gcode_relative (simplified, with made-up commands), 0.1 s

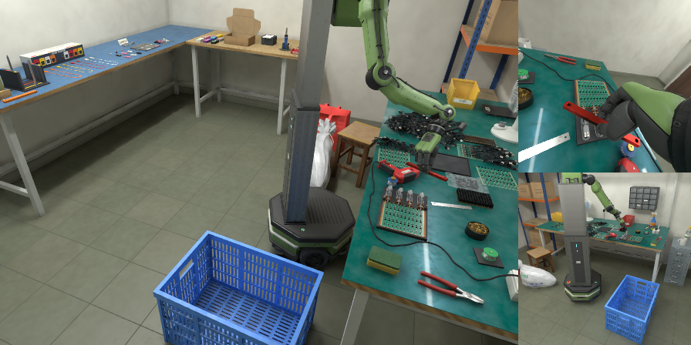R 289 -543 890, 10 -22 -97, -84 -54 3, 8, tips 17 35 124, 25 58 125, 9 58 124, -10 43 56. Base. Camera -419 -1679 1594, 5 84 -54, 100 -3 4

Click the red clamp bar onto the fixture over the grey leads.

G91 G1 X-14.5 Y-13.3 Z-9.0 A0.5 B0.5 C5.0 S0.0
